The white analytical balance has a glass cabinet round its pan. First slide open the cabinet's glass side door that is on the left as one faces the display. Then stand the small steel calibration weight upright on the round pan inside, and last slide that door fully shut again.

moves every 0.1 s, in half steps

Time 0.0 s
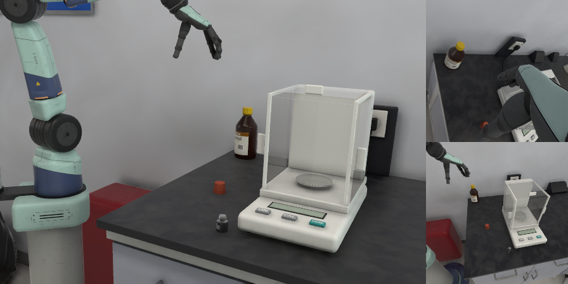C514 R485520569500600500595500530096t515488623i521606624m504606625r487607622l472604602e366489561

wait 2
Ri501500500r500489501l500498501
Ri502500500m501500500r500458494l502476507
Ri502500500m502500500r502437467l506446496
Rm502500500r503449447l507439468
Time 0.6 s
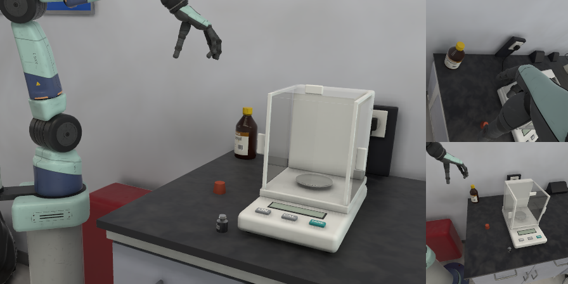C514 R485520569500600500595500530096t515488623i523605624m505606625r488563613l474577609e366489561

Rr502477457l505461455
Rl501489465
Rr500500496l500500486
Rt500501500i501499500m500499500r500501495l500501493
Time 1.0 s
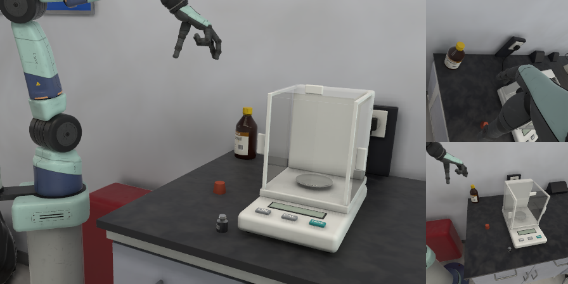C514 R485520569500600500595500530096t515488623i523606624m506606625r490540571l478538563e366489561

R503510488503500497500t500512501i500485501m500488500
R510524467509502490500i500485501
R517546438516502482500t500514501i500487500m500488500
R524566414522504475500t500512500i500489500m500488500
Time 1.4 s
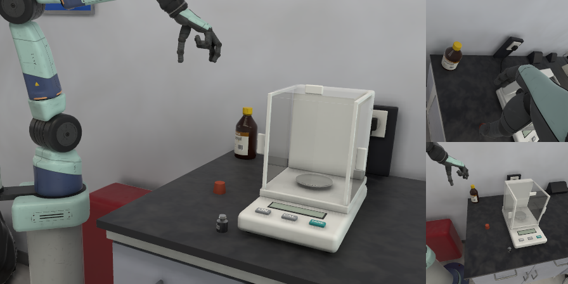C514 R487523565504600504596495529077t515500624i523590625m506594625r490540566l478539559e365489559

R529582394526508469500t500513500i500488500m500488500e477516440
R532588386526510465500t500513500i500488500m500488500e478524418
R531590385524514464500t500511500i500495500m500488500e477536395
R531590385521518463500t500503500i500495500m500495500e478548377
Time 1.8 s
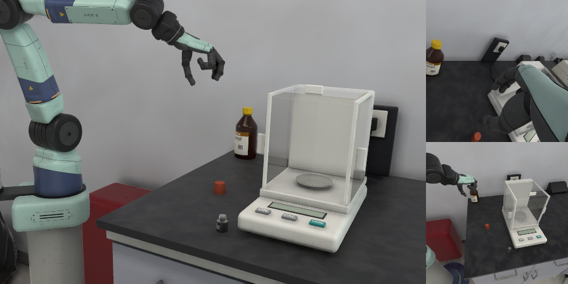C514 R492537548523596518594474522047t515516624i523577625m506579625r490540566l478539559e362493547

R531590389518522462500t500502500m500495500e476560371
R530590392514526461500t500502500e477572369
R529586401508530462500t501515498i500493499m500492498r500500498l501501498e477578375
R527580406502534464500t500506499i500497499m500497499r500500499l501500500e480586382
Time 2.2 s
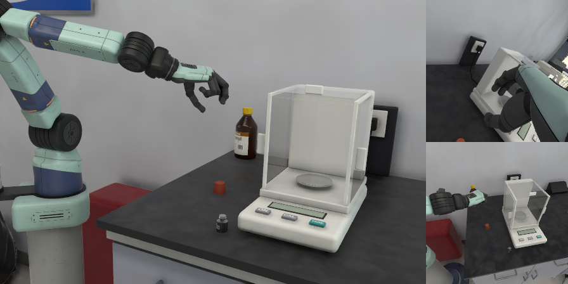C514 R498551530545587522588453507037t515521624i523573625m506573625r490540566l478539559e358503526

R525572416497536467500t500498500i500502500m500501500r500500501
R522566423491538469500i500504501r500500501
R520562430487540471500
R520558435486540473500
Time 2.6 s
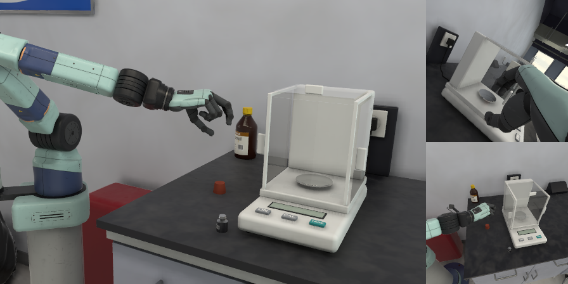C514 R503562516563577508578437491039t515520624i523574626m506574625r490540566l479539559e356517509

R521554441484542477500
R520550446481542480500
R517544454480538484500
R514538461484532487500e542538465
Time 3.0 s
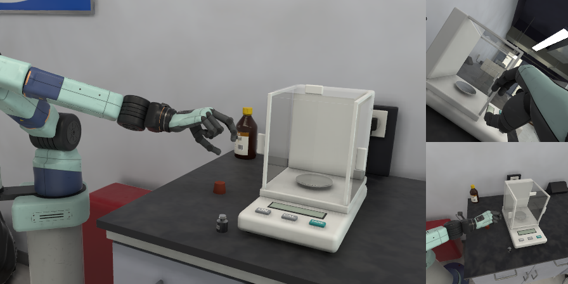C514 R506571506571568485566427481040t515519624i523574626m506574625r490540566l479539559e361527499

R510524472489522489500
R505514487493514494500
hold
hold
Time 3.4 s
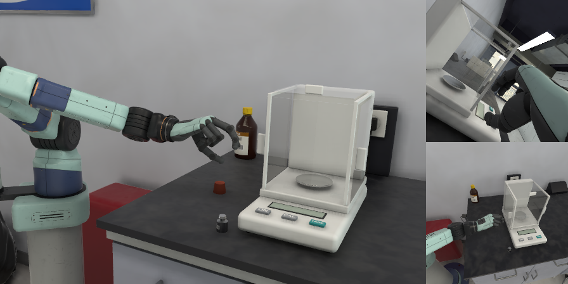C514 R508574502572564474561423479040t515519624i523574626m506574625r490540566l479539559e365531496

hold
hold
R519498488
R536498476
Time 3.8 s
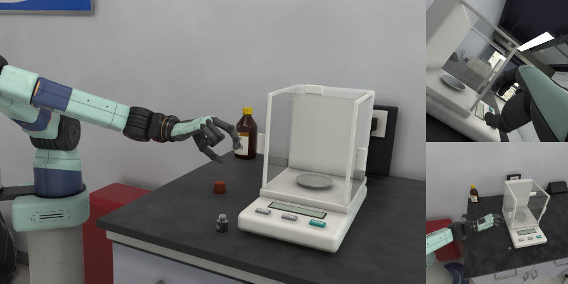C514 R508574502572564474561423479040t515519624i523574626m506574625r490540566l479539559e365531496

R554498468
R558498473
R553498493
R542500517
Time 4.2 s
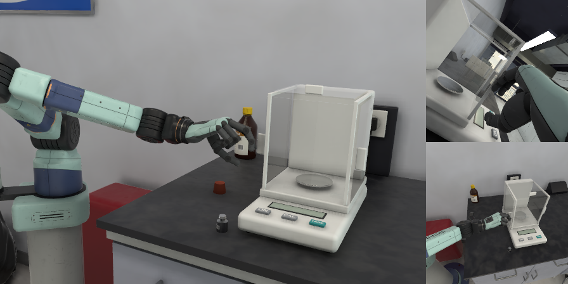C514 R518573498572564474561423478040t515519624i523574626m506574625r490540566l479539559e373532494

R537500545
R536500565
R543500582e568486512
R547500591i501502500
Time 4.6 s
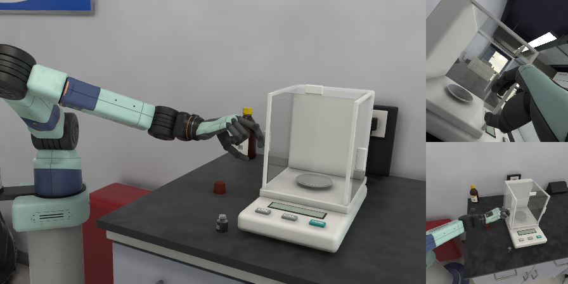C514 R524573508572564474560423478039t515519624i523572625m506574625r490540566l479539559e382530496

R550500598i501503500
R551502600
R548500593i502503500
R543500582i502504500
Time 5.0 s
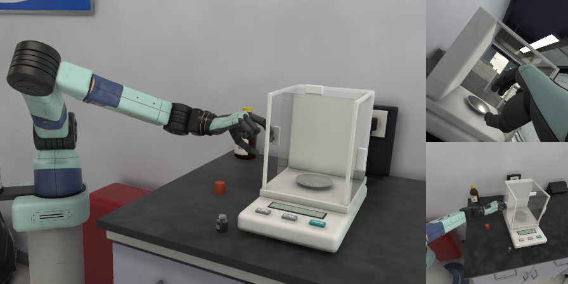C514 R532573523572564474560423478039t515519624i524573625m506574625r490540566l479539559e396528499

R534500564
R526500550
R515500531
hold
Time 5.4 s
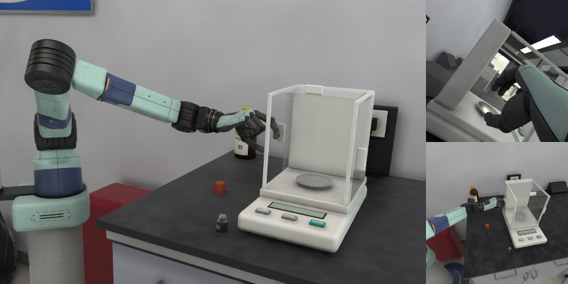C514 R536573531572564474560423478040t515519624i524574625m506574625r490540566l479539559e404527502

hold
Ri500503500
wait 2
R485500506493494505500i501503501
R466500508488490507500
